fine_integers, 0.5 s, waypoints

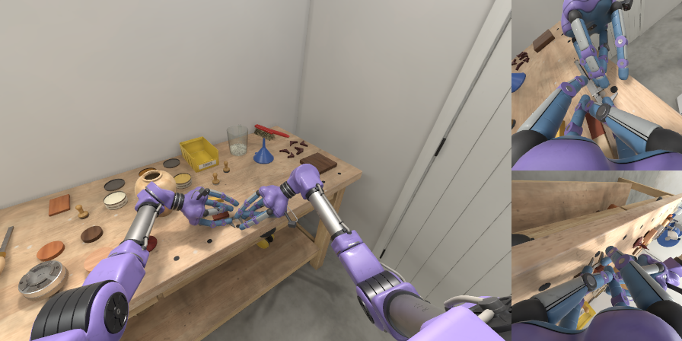R 644 -249 27, 19 74 -65, 47 52 72, 0, tips 0 28 160, 32 5 190, -1 36 190, -32 5 189. L 688 -195 54, -15 -87 -47, -96 0 30, 0, tips 0 -27 162, 32 -5 189, -1 -35 190, -36 -5 187. Camera 100 -36 667, 74 -34 -57, -41 -91 0
64372,-24921,2730,-8069,-27042,-12989,0,0,2831,15975,3234,537,18984,-90,3636,19008,-3176,483,18901,68755,-19535,5432,16283,-13690,6427,0,0,-2677,16150,3230,-549,18901,-89,-3506,18981,-3616,-523,18741

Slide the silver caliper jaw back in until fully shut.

63967,-21594,2518,-8018,-26950,-12964,0,0,2864,15948,3224,538,18983,-89,3413,18989,-3221,-41,19019,68677,-19445,4948,16329,-13698,6389,0,0,-2965,15878,3238,-553,18900,-89,-3311,18918,-5209,-727,19101
